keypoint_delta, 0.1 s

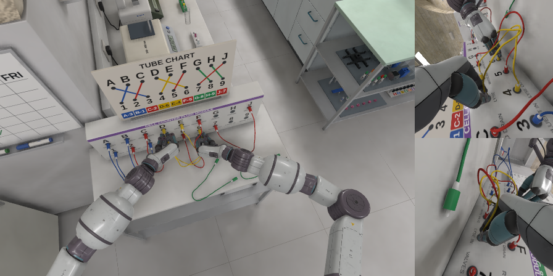R -27 1057 526, -31 33 89, -95 -6 -31, 0, tips 21 46 154, 25 66 156, 9 55 79. L -185 960 480, -24 35 90, -96 6 -28, 0, tips 22 -48 153, 24 -70 155, 9 -55 84. Base. Camera 2002, 0 90 44, 100 0 0

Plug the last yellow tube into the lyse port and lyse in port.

R501499503506500502498500499t501512497i502491497m500500503 L498500502498499499498499499t499493499i501506498m500500500 B500500500
